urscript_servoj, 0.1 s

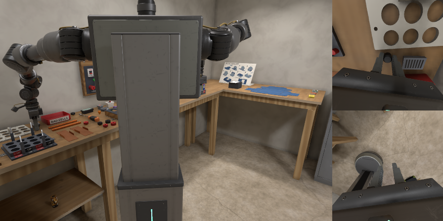R joints 105 38 -118 108 -69 6 -44, 501 -291 1032, 0 0 -100, 38 -92 0, 27. L joints 79 62 -122 54 -52 18 31, 447 681 867, 0 0 -100, 86 51 0, 23. Torso joints 845. Base. Camera -713 -12 1321, 95 -7 -30, -7 -100 0
servoj([1.8360, 0.6715, -2.0608, 1.8900, -1.2011, 0.0983, -0.7764]) # right
rq_move(193) # right
servoj([1.3840, 1.0777, -2.1380, 0.9432, -0.9016, 0.3228, 0.5431]) # left
rq_move(201) # left
set_torso([0.845])
set_base([0.000, 0.000, 0.0000])

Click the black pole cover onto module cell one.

rq_move(255) # left
set_base([0.000, 0.000, 0.0005])
